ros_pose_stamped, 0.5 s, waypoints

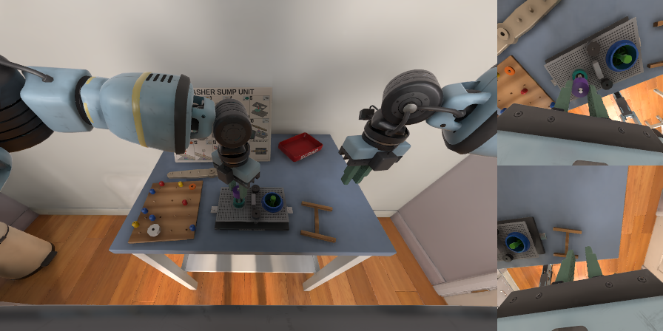R 447 -262 162, 0 0 -100, 11 -99 0, 21. L 447 30 112, -1 -1 -100, -63 -77 2, 29. Base. Head 0 46. Camera 178 0 488, 69 0 -72, 0 -100 0
right_pose: {position: {x: 0.4469, y: -0.2621, z: 0.1621}, orientation: {x: -0.998, y: -0.055, z: 0.001, w: 0.000}}
right_gripper: {position: 0.0206}
left_pose: {position: {x: 0.4469, y: 0.0298, z: 0.1121}, orientation: {x: 0.942, y: -0.336, z: -0.004, w: 0.009}}
left_gripper: {position: 0.0290}
base: {forward: 0.0000, left: 0.0000, turn_left: 0.000}
head: {pan: 0.001, tilt: 0.803}

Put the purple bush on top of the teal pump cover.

left_pose: {position: {x: 0.4460, y: 0.0295, z: 0.0804}, orientation: {x: 0.942, y: -0.336, z: 0.000, w: 0.000}}
left_gripper: {position: 0.0211}
base: {forward: 0.0000, left: -0.0001, turn_left: 0.000}
head: {pan: 0.000, tilt: 0.802}
